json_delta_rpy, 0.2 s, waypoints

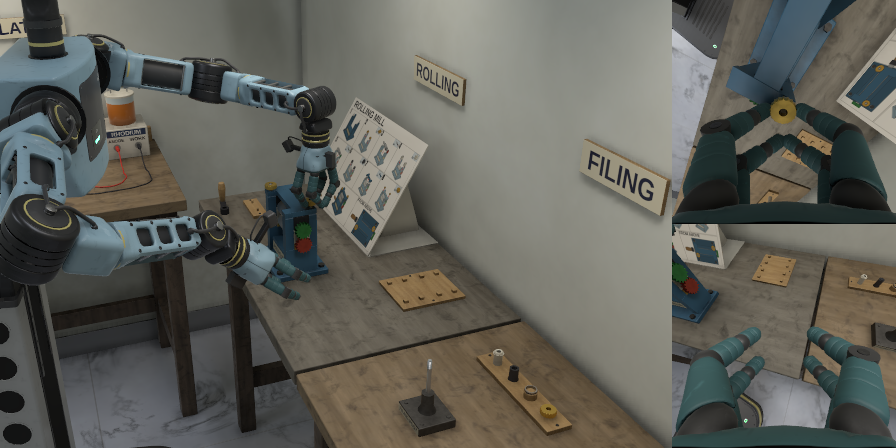R 462 -218 976, 66 38 -64, 50 -87 0, 47, tips 19 -31 131, 19 32 131, -19 31 131, -19 -31 131. L 547 96 987, 0 0 -100, 73 69 0, 21, tips 19 18 130, 19 -20 130, -19 -6 126, -19 6 126. Base. Camera 386 -1447 1681, 12 89 -44, 99 -13 0

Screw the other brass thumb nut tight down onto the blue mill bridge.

{"right": {"position": {"x": -0.5, "y": 0.2, "z": 0.3}, "thumb": {"thumb_x": 0.0, "thumb_y": -0.5, "thumb_z": -0.1}, "index": {"index_x": 0.0, "index_y": 0.0, "index_z": -0.1}, "middle": {"middle_x": 0.0, "middle_y": 0.3, "middle_z": 0.0}, "ring": {"ring_x": 0.0, "ring_y": -0.2, "ring_z": 0.0}}, "left": {"position": {"x": -13.5, "y": -5.0, "z": -0.5}, "rotation": {"roll": 0.0, "pitch": 0.1, "yaw": -39.5}, "grip": 0.06, "thumb": {"thumb_x": 0.4, "thumb_y": -15.3, "thumb_z": -6.0}, "index": {"index_x": 0.0, "index_y": 26.3, "index_z": -11.9}, "middle": {"middle_x": 0.0, "middle_y": 10.5, "middle_z": -5.7}, "ring": {"ring_x": 0.0, "ring_y": -10.4, "ring_z": -5.7}}}
